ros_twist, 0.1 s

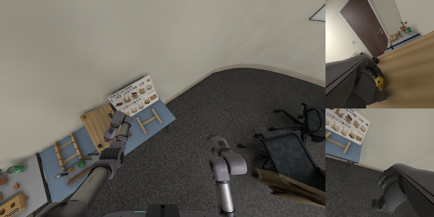R 273 -305 354, -6 -12 -99, 99 8 -7, 40, tips 15 19 124, 23 74 125, 5 74 125, -11 40 66, -27 38 59. L 358 417 185, -15 21 -97, 83 -51 -24, 36, tips 14 -21 124, 23 -71 125, 5 -73 125, -11 -41 64, -27 -38 58. Base. Head 0 67. Camera 219 0 1074, 39 0 -92, 0 -100 0

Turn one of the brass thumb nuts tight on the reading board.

right_twist: {linear: {x: 0.000, y: 0.000, z: 0.000}, angular: {x: 0.00, y: 0.00, z: 0.00}}
right_gripper: {position: 0.040}
right_thumb: {thumb_x: 0.000, thumb_y: 0.000, thumb_z: 0.000}
right_index: {index_x: 0.000, index_y: 0.000, index_z: 0.000}
right_middle: {middle_x: 0.000, middle_y: 0.000, middle_z: 0.000}
right_ring: {ring_x: 0.000, ring_y: 0.000, ring_z: 0.000}
right_little: {little_x: 0.000, little_y: 0.000, little_z: 0.000}
left_twist: {linear: {x: 0.000, y: 0.000, z: 0.000}, angular: {x: -0.02, y: -0.02, z: 0.11}}
left_gripper: {position: 0.037}
left_thumb: {thumb_x: 0.000, thumb_y: 0.000, thumb_z: 0.000}
left_index: {index_x: 0.000, index_y: 0.000, index_z: 0.000}
left_middle: {middle_x: 0.000, middle_y: 0.000, middle_z: 0.000}
left_ring: {ring_x: 0.000, ring_y: 0.000, ring_z: 0.000}
left_little: {little_x: 0.000, little_y: 0.000, little_z: 0.000}
cmd_vel: {linear: {x: 0.000, y: 0.000}, angular: {z: 0.00}}
head: {pan: 0.00, tilt: 0.00}
